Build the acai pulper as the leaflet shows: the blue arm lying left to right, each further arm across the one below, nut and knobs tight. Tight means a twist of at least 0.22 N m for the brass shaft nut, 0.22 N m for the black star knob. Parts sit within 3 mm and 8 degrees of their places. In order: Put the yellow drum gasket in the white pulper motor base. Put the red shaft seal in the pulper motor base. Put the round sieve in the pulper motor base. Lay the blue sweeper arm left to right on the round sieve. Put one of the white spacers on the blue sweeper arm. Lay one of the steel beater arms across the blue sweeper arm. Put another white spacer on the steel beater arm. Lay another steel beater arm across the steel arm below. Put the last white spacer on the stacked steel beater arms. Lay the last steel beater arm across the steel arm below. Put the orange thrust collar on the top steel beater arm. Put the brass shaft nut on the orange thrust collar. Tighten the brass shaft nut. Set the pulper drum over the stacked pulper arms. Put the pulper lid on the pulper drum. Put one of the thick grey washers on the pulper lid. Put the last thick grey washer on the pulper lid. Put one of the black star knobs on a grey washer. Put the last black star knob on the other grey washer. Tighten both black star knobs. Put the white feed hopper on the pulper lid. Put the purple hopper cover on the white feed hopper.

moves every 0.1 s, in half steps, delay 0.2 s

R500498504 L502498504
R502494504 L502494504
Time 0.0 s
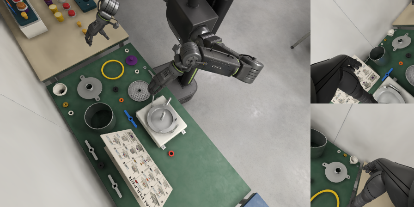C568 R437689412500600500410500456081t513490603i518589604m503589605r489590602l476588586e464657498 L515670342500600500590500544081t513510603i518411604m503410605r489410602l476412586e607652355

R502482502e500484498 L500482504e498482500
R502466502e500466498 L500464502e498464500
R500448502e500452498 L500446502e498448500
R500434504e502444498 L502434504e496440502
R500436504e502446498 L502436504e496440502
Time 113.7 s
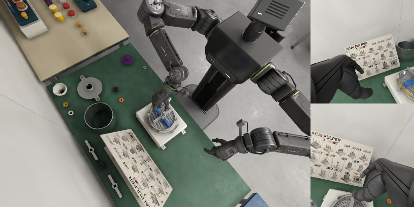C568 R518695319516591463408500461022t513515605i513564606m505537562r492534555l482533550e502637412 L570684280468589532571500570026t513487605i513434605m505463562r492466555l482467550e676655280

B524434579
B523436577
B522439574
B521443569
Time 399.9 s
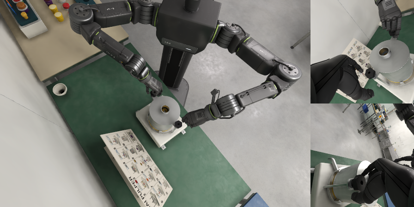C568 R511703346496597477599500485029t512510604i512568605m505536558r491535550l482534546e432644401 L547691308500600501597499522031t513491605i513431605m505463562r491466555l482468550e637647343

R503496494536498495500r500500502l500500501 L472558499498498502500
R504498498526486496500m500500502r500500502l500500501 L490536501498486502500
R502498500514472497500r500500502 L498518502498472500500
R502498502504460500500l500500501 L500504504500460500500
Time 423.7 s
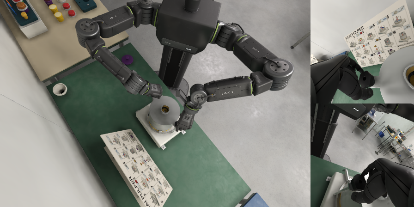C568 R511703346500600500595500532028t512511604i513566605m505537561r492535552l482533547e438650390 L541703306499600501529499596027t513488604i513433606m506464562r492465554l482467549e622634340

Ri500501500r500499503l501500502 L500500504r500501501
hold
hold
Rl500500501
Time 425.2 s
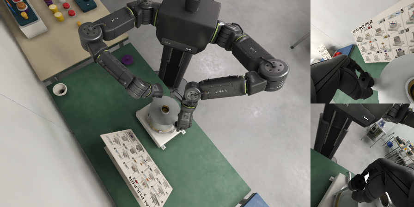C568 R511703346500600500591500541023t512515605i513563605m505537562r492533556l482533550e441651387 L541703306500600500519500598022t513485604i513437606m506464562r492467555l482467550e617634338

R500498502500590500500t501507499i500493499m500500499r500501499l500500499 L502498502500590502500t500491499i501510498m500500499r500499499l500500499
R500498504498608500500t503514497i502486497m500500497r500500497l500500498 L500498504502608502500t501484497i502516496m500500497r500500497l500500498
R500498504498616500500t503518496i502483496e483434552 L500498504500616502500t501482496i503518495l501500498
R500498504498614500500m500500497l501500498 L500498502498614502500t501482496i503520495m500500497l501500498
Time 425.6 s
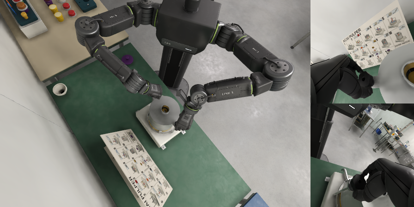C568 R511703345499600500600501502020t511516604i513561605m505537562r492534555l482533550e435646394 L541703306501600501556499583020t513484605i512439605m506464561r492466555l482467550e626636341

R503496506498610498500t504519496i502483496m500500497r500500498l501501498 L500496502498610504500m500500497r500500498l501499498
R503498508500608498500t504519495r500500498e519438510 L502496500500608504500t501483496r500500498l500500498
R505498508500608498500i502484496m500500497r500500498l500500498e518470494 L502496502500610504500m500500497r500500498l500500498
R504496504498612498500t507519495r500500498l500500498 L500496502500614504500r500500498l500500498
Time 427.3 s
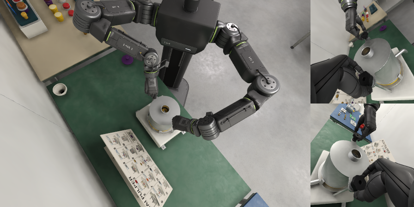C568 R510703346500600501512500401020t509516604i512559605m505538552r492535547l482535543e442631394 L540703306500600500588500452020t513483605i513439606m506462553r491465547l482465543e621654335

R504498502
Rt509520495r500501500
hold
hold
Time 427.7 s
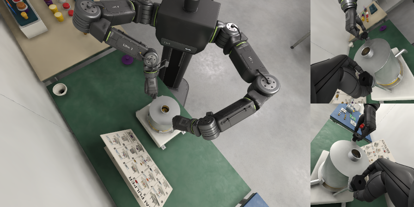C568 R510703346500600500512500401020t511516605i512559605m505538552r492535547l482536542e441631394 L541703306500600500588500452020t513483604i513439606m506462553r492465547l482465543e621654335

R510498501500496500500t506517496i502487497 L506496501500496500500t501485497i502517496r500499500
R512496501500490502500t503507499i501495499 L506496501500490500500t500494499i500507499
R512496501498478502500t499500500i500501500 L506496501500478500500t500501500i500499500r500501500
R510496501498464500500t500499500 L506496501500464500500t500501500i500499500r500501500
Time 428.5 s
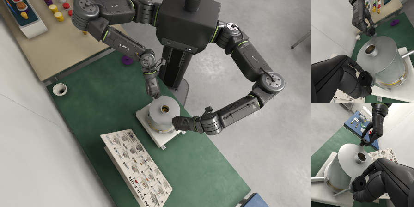C568 R512703346499600501538501407024t510513605i512561605m505538552r492536547l482536542e439632397 L542703306501600500598499478024t512484605i513434606m506462553r492465547l482465543e625652336

R500496496498390496500t501498500i501505500m500499505r500499504l501498504 L500498502498388502500i499499499m500500505r500501505l500502504
R500498498500386496500t502500500i501502500m500500505r500497504l501497504 L500498504498386502500i499500499m500500505r500501504l500501503
R500498502502382496500t501501500m500500505r500499504l500499505 L498498504500384502500m500500505l500500502
R502498504502380496500m500500505r500499504 L498498502498382502500t501500500i500501500r500500502l500500501
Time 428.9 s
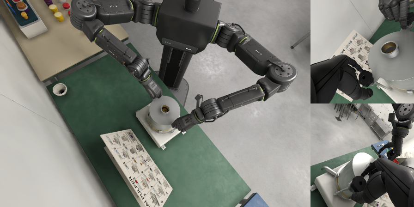C568 R511703346498600500586502449028t512511605i512567605m505537556r492535550l482534545e435635400 L542703306501600500591499542028t512488605i513432605m506462557r492466550l482467546e630641341

R502498504500380496500r500501503e533558439 L498496500498382502500m500501504l500500501e437470488
R502498502500382498500r500500502l500500501e546534434 L500496500498384500500l500500501
R502498502500412498500l500500501 L500496502498412500500r500500502l501500501
R502498504502450498500 L500496502496450498500l501500501
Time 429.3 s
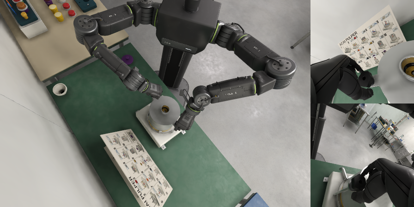C568 R511703346499600500597501524027t512512605i513567605m505537562r492534555l482533549e438650390 L541703306499600501536499593028t513489605i513433605m506463562r492466553l482467547e621632340

Lr500500502l500500501
Rl501500501 Ll500500501
Ll500500502
hold
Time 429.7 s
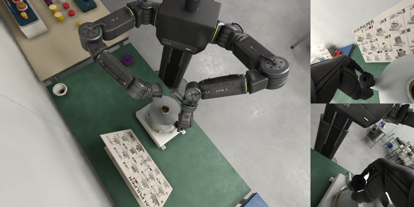C568 R511703346501600500589499545027t512512605i513567605m505537562r492534555l482533550e441651386 L541702306500600500515500599027t513489605i513433605m506463563r492466555l482467549e616631339

hold
L500500502
L498502502
R500498502
L498500502
hold
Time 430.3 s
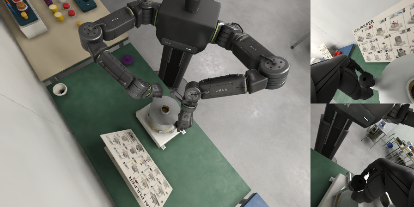C568 R511703346500600501589499545027t512512605i513567605m505537562r492534555l482533550e441651386 L541703306500600500515500599027t513489605i513433605m506463563r492466555l482467550e615631339

hold
Rt500501500 Lt500499500
R500500502498506502500t500505500i500495500 L500500502500506500500t500495500i500505500
R500500502498512502500 L500500502500512500500
R500500502500524500500t500505500i500495500e491488513 L500498502500524500500t500495500i500505500
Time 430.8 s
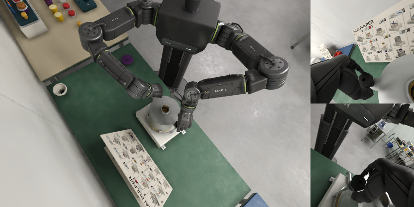C568 R511703346500600500590500544026t513513605i513566605m505537562r492534555l482533550e441651386 L541703306500600500516500599026t513487605i513434605m506463563r492466555l482467550e615631339

R500498502500538500500t500505500i500495500 L500498502500538500500t500501500i500505500
R500498502500566500500t500504499 L500498502500564500500t500499500i500501500
R500498502498590500500t502511498i501489498m500500498r500500498l500500498 L502498502502590500500t500492499i501507499m500500499r500500499l500500499e557516513
R500498502498608500500t503517496i502483496m500500497 L502500504502608500500t501485497i502513497m500500497r500500498l500500498
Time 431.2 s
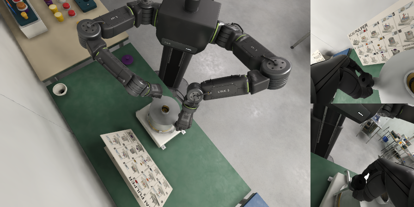C568 R511703346499600500597501524021t512516605i513562606m505537562r492534555l482533550e439649390 L541703306501600500536500593023t513486605i512439605m506463563r492466555l482467550e620633340

R500498502498614500500t503518496i502482495r500500497e485430552 L502498504500614502500t500482496i502518495l501500498
R502498504498612498500t503519495i502482495m500500497l500500498 L502498502498612504500m500500497r500500497l501500498
R503498506498608498500t504520495r500500498 L502498500498608504500t500483496i503520495m500500497l501499498
R505498508500604498500m500500497r500500498l501500498e517442511 L502498500500606504500r500500498
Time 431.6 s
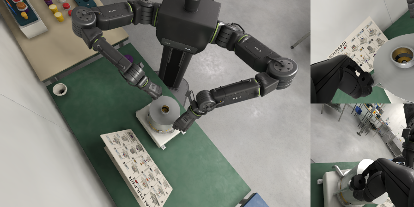C568 R511703345498600500595502468019t511517604i513560605m506537559r492534553l482533548e435642397 L541703306502600501580498560019t513483604i512439605m506463560r492466553l482467548e627635341

R505498506500606500500r500500498l501501498e509488493 L502498500500608504500m500500497r500500498l500500498
R504496502498610500500 L500498502502612504500i502519495r500500498l500500498
R504496502496616500500t509519496m500500498r500500498l500500498 L500496504502616502500e443552469
R506494499494594499500 L502496504502594504500i502520495m500500498r500500498l500500498
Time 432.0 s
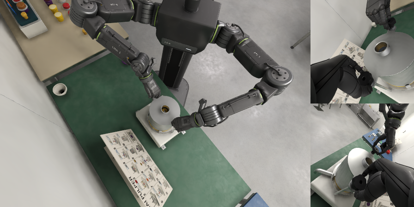C568 R511704346499600502551502414019t508518604i512560605m506537556r492534550l483534545e437632399 L541703306501600500600499493019t515483604i513439605m506463556r492466550l482466546e628648338

R506496499494556501500 L502496504502558504500
R506496499496524500500t508520495m500501498r500501498l500501499 L502496504500524502500
Lt498483496m500499498r500499499l500499499
hold
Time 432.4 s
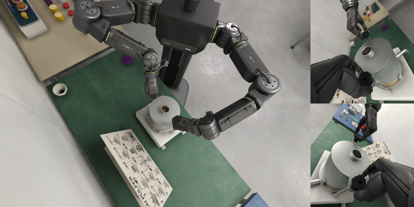C568 R510703346500600500513500401019t509516604i512559605m506537554r492534549l482534544e441632394 L540703306499600500589501454019t515483604i513439606m506463554r492467549l482466544e621653335

hold
Rt509521495i502484496r499501499l500501499
Lt500482496r499499499
L504496502
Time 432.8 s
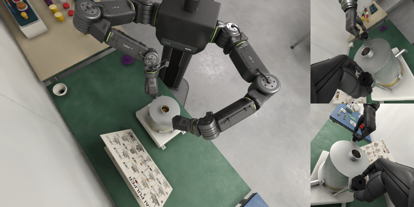C568 R510703346500600500511500401020t509516604i512559605m506538553r492535547l482535543e441632394 L540703306500600500588500453020t513483605i513439606m506462553r492466548l482465543e621653335

L506496501
hold
hold
R504498502
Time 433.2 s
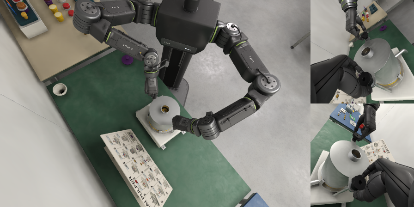C568 R510703346500600500511500401020t510516605i512559605m506538553r491535547l482536543e441632394 L541703306500600500588500453020t513483605i513439606m506462553r491465547l482465543e621653335

hold
hold
hold
R508498501500496502500t506517496i502488497r500501500 L504496502500496500500t500486497i502516496r500499500
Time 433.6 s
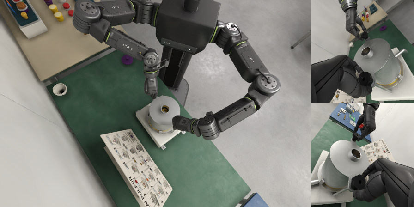C568 R510703346501600500511500401020t511516605i512559605m506538553r491535547l482536543e441632394 L541703306500600500588500453020t513483605i513439606m506462553r491465547l482465543e621653335

R510498499500490502500t503506499i501495499 L504496502500492500500t500495499i501506499
R510496499500478502500t500499500i500501500r500499500 L504496502500480500500t500501500i500499500r500501500
R508498499500462500500t500499500i500501500r500499500 L506496501500464500500t500501500i500499500r500501500
R506498501500434500500t501499500i500502500e477504530 L506498501500434500500t501502500i500498500
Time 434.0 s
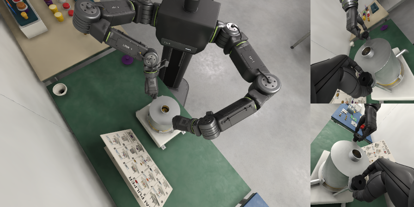C568 R511703346500600500516500401022t511514605i512560605m506538553r491536547l482536543e441632394 L541703306500600500590500457021t513484605i513438606m506462553r491464547l482465543e622652335

R502500502502410500500t501499500i500502500 L504500502500410500500t500503500i500499500e544462524
R498498502500394500500t501497500i500505500m500500501r500500501l500500501 L500498500500394500500t500505500i500497500m500500501r500500501l500500501
R500498498498392498500t501497500m500499504l500499503e475534514 L500498502500390502500t500503500i500498499m500501504r500501503
R500496496498390496500t501499500m500498506r500499505l501498504 L500498504500390502500t500502500m500500505l500501504
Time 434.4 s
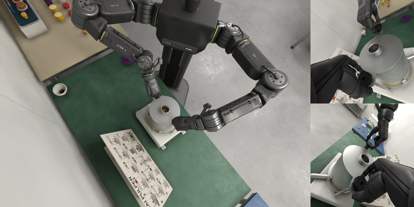C568 R512703346499600502552502415025t511513605i512563605m506538553r491535547l482536543e438632398 L542703306501600500600499493025t513486605i513434606m506462553r491465547l482465543e627649338

R500498498500390496500i501502500m500499506r500499504l500499503 L500498504500390502500i500500499m500500505r500501506l500501503e489438515
R498498502502386496500i501501500m500500505r500499506l500499504 L498498504498388502500m500500505
R500498504502382496500t500501500m500500504l500499503 L498498502498384500500m500501504l501501503
R502498504502380498500r500500503 L498496500498382500500m500501503
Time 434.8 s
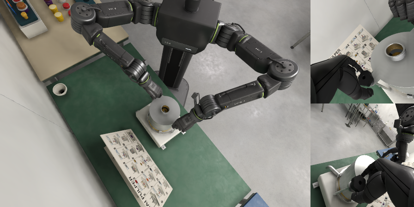C568 R511703346498600500596502471028t512511605i513567605m506537560r492534552l482534547e434643397 L542703306501600501578499562028t513488605i513433605m506463559r492467553l481466547e628636342

R504498502500382498500l501499502e548532431 L498496500498382500500r500500501
R502498502500408498500r500500501 L500496502496408500500l500500502
R502498502500446498500 L500498502l500500501
L500498504498478498500
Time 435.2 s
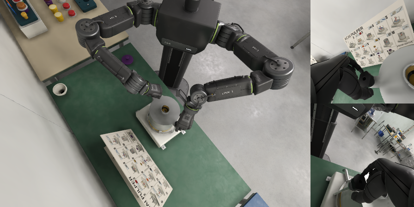C568 R511703345500600500593500536027t512512605i513567605m506536562r492534555l482533550e440651388 L541703306499600501524499597027t513488605i513433605m506464562r492467555l482467549e618632339

L500498504500494498500
hold
hold
hold
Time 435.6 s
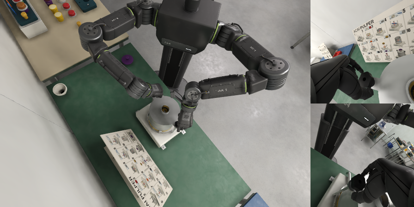C568 R511703346500600500589500545027t512512605i513567605m506536562r492533555l482532550e441651386 L541703306500600500514500599027t513488605i513433605m506464562r492467555l482467550e616632339

hold
L500502502
L498502502m500500501
hold
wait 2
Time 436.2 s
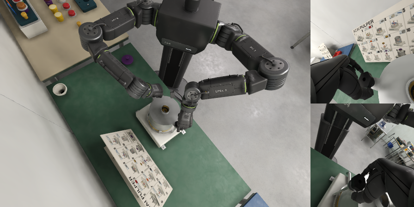C568 R511703346500600500589500545027t512512605i513567605m506536562r492533555l482532550e441651386 L541703306500600500515500599027t513488605i513433605m506464562r492467555l482467550e615632339

R500498504500506500500t500501500i500499500 L500498502500506500500t500499500i500501501
R500498504500512500500t500505500i500495500 L500498502500514500500t500495500i500505501
R500498502500524500500 L502498504500524500500e516500505
R500500502500538500500t500505500i500495500 L502498504500538500500t500495500i500505500
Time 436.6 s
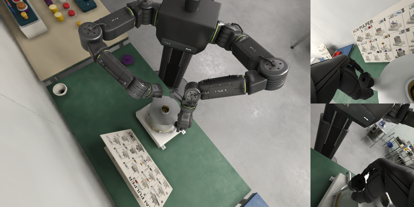C568 R511703346500600500590500543027t512512605i513566605m506536562r492533555l482532550e441651386 L541703306500600500516500599027t513488605i513433605m506464563r492467555l482467550e616632339

R500500502500566500500t500501500i500495500e473478537 L502500502500564500500t499501500i499506500
R500500502500590500500t501504499 L500500502500590500500t499499499i500503499
R500498502500608500500t502511498i501490498m500500498r500501498l500500498 L502500502500608502500t500492499i501509498m500500499l500500499
R500498502498614500500t502518496i502483496m500500497r500500497e483432552 L502498504500614502500t501485497i503515496m500500497r500500498l500500498
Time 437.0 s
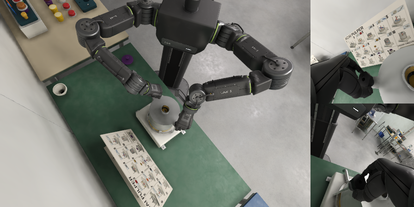C568 R511703346499600500600501510021t512515605i513562606m506536562r492533555l482532550e437648392 L541703306501600501549499587022t513486605i512438606m506464563r492467555l482467550e623633340

R500496504498612500500t503518496l501500498 L500496502500612504500t501482496i503520495l501500498
R503496506498608500500t504520495i502483495m500500497r500500498l501500498 L500496502498608504500m500500497r500500497l501500498
R503496508498606498500m500500497r500500498e519434514 L500496500498606504500t501485497m500500497l501499498
R505496506498606498500r500500498l500500498e518470496 L500496502500608504500r500500498
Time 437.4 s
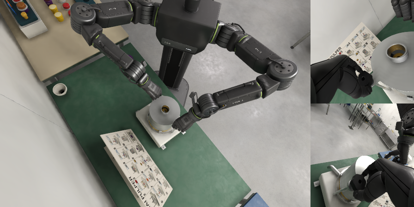C568 R511704345498600501585502447018t510517604i513559605m506536559r492534553l483533548e436635399 L541703306501600501592498539019t513483604i513439605m506464560r492467553l482467548e629640341

R504496504498610498500t506519496m500500497r500500498l500500498 L500496502500612502500m500500497r500500498l500500498
R506496501496614500500 L500496504500616502500t500484496r500500498l500500498e443552469
R506494501496594500500t508519496m500500497r500500498l500500498 L502496504500594504500
R508494501494558501500 L502496504500558504500m500500498r500500498l500500498
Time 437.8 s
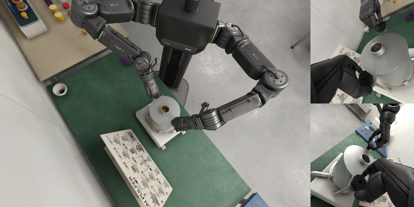C568 R510704346500600502544502410018t509517604i513560605m506536556r492534550l482533546e438631399 L541703306501600500599499484019t514483604i513439605m506464557r492467551l482467546e628649338

hold
Rt509520495i502485496m500501499r500501499l500501499
Lm500499498r500499499l500499499
hold
